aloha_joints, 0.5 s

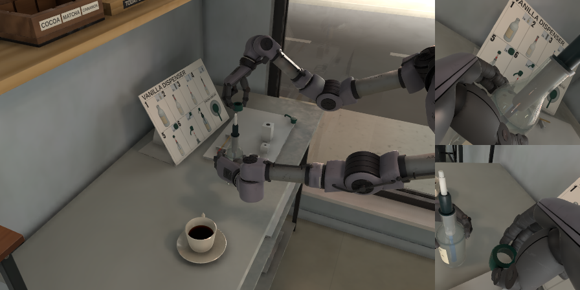R joints 49 26 80 54 -99 -5, 632 -350 1018, -12 34 -93, 94 35 0, 29, tips 15 25 124, 23 70 125, 5 69 125, -12 43 56, -28 40 51. L joints 55 -20 25 69 -49 -9, 647 -201 895, -27 -93 -26, -96 28 0, 57, tips 15 -11 124, 24 -82 125, 5 -84 125, -14 -84 122, -34 -78 109. Torso joints 400. Base. Camera 694 895 1694, 1 -82 -57, -100 -1 0
[0.964, -0.357, 0.440, 1.210, -0.861, -0.161, 0.60, 0.015, -0.011, 0.124, 0.024, -0.082, 0.125, 0.005, -0.084, 0.125, -0.014, -0.084, 0.122, -0.034, -0.078, 0.109, 0.863, 0.451, 1.388, 0.940, -1.732, -0.089, 0.31, 0.015, 0.025, 0.124, 0.023, 0.070, 0.125, 0.005, 0.069, 0.125, -0.012, 0.043, 0.056, -0.028, 0.040, 0.051, 0.400, 0.000, 0.000, 0.000]

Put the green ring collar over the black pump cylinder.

[0.965, -0.357, 0.436, 1.213, -0.861, -0.162, 0.44, 0.017, -0.042, 0.118, 0.023, -0.065, 0.123, 0.005, -0.073, 0.124, -0.015, -0.080, 0.121, -0.034, -0.076, 0.110, 1.095, 0.215, 1.266, 0.888, -1.955, -0.216, 0.15, 0.017, 0.047, 0.117, 0.022, 0.059, 0.123, 0.005, 0.058, 0.121, -0.012, 0.043, 0.056, -0.027, 0.040, 0.051, 0.400, 0.000, 0.000, 0.000]
